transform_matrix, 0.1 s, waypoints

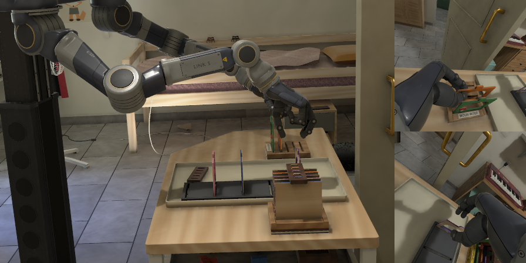R 712 -101 989, 0 0 -100, 96 28 0, 36, tips 15 22 124, 24 72 125, 6 72 125, -10 40 66, -21 39 60. L 610 207 960, 25 -75 -61, -93 -36 6, 0, tips 15 -38 125, 24 -52 126, 7 -54 125, -10 -43 56, -22 -42 51. Base. Camera 1021 -1679 1446, -32 91 -27, 95 32 -6
right matrix: -0.281 0.960 -0.001 0.712 0.960 0.281 -0.004 -0.101 -0.003 -0.002 -1.000 0.989; gripper: 0.036; thumb: 0.015 0.022 0.124; index: 0.024 0.072 0.125; middle: 0.006 0.072 0.125; ring: -0.010 0.040 0.066; little: -0.021 0.039 0.060
left matrix: 0.268 -0.929 0.254 0.610 -0.552 -0.364 -0.750 0.207 0.790 0.061 -0.610 0.960; gripper: 0.000; thumb: 0.015 -0.038 0.125; index: 0.024 -0.052 0.126; middle: 0.007 -0.054 0.125; ring: -0.010 -0.043 0.056; little: -0.022 -0.042 0.051
base: 0.000 0.000 0.000

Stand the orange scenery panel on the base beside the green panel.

right matrix: -0.281 0.960 -0.001 0.712 0.960 0.281 -0.004 -0.101 -0.003 -0.002 -1.000 0.990; index: 0.024 0.071 0.125; little: -0.021 0.039 0.058
left matrix: 0.261 -0.931 0.255 0.611 -0.559 -0.361 -0.747 0.208 0.787 0.053 -0.615 0.955; thumb: 0.017 -0.048 0.122; index: 0.023 -0.046 0.124; middle: 0.006 -0.050 0.124; ring: -0.011 -0.043 0.055
base: 0.000 0.001 0.000
